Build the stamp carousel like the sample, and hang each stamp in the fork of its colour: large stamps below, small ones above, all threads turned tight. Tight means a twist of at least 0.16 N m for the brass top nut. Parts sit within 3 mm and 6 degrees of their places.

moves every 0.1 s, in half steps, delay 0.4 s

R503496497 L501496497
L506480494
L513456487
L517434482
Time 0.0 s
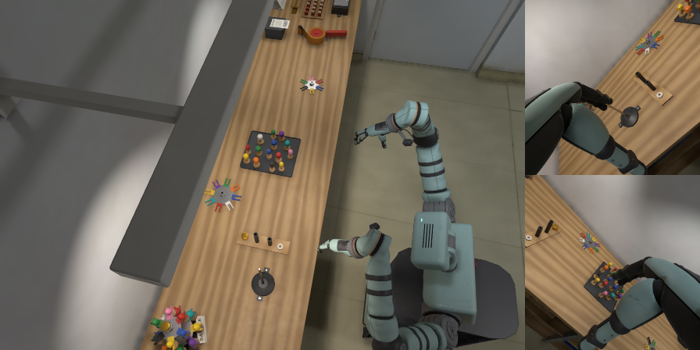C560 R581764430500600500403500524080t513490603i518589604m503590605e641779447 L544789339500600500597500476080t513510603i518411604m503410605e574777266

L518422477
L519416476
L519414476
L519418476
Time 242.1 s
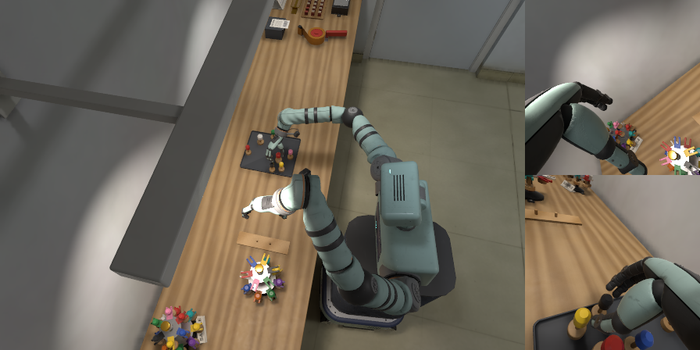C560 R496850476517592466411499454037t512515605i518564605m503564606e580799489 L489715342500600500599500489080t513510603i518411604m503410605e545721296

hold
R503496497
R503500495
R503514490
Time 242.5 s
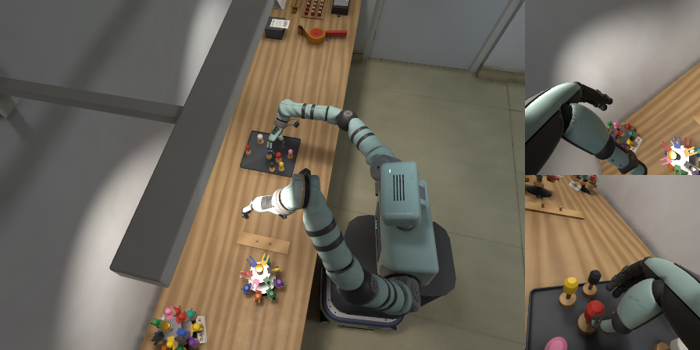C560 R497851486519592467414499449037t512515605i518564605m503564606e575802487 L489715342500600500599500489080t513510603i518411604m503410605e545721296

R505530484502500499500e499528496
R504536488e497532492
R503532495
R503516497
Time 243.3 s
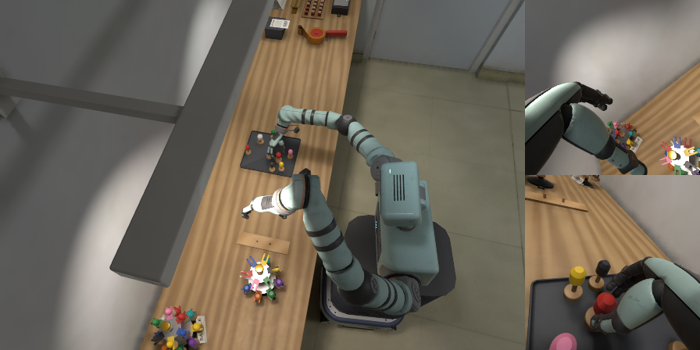C560 R498860484520593468414500448037t512515605i518564605m503564606e575808485 L489715342500600500599500489080t513510603i518411604m503410605e545721296

hold
hold
R503494495
hold
R501496497
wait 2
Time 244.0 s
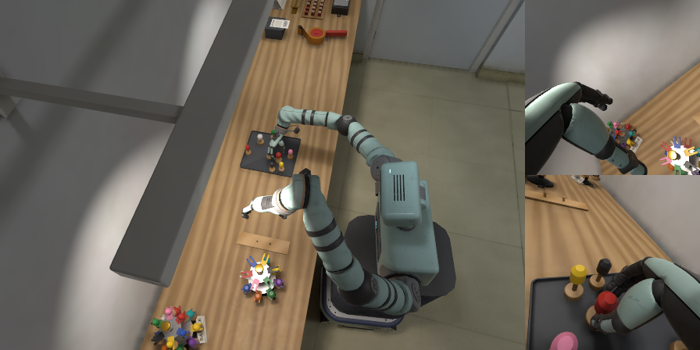C560 R498860483519593468414500448037t512515605i518564605m503564606e575808485 L489715342500600500599500489080t513510603i518411604m503410605e545721296

Rt500507499i500496500m501494499
hold
R503496497499502498500t500506500i500496501m500494500
Rt500504500i500496500m500495500
Ri500495500m500495500
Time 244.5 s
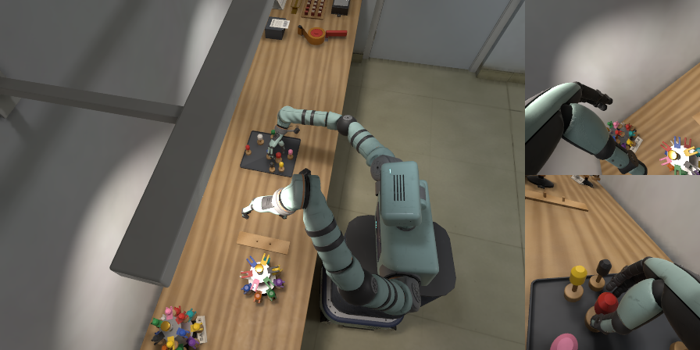C560 R498860483519593468414500448036t512515605i518564605m503564606e575808485 L489715342500600500599500489080t513510603i518411604m503410605e545721296

Rt500499500i500494500m500500499
Ri500495500m500501500
Rt500501500i500499500m500499500
Rt501506499i500498499m500497500
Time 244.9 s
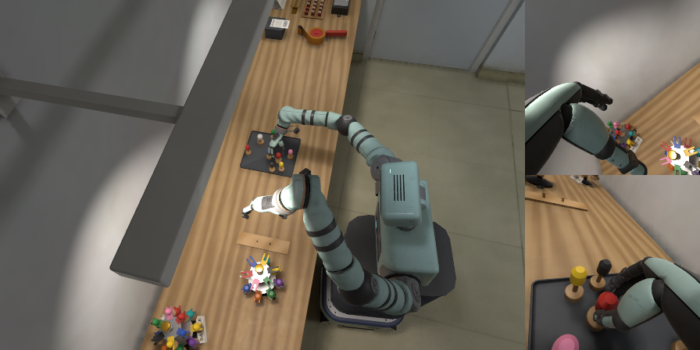C560 R498860483520592468414501449024t513521605i517559605m503557606e575808485 L489715342500600500599500489080t513510603i518411604m503410605e545721296

R501492497t501510498i500496499m500496499
R501470497501498502500t501508498i500497499m500497499
R502442493i500496499
R498420482
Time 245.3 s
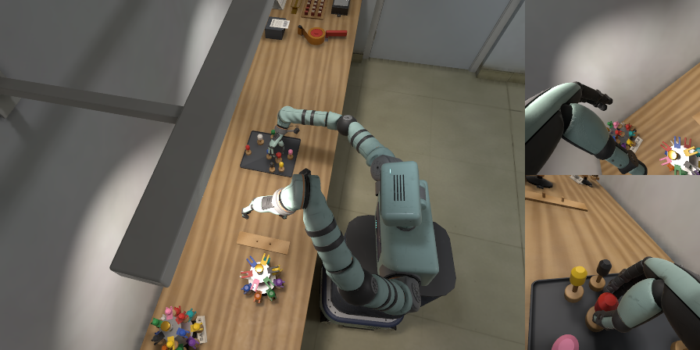C560 R498860483520592468414501449023t512520605i518555606m503557605e575808485 L489715342500600500599500489080t513510603i518411604m503410605e545721296

R494408464500502500500t500508499i500495499
R488414441t500509498m500496498
R482430422500502500500t500510497i499494498
R479450408500504500500
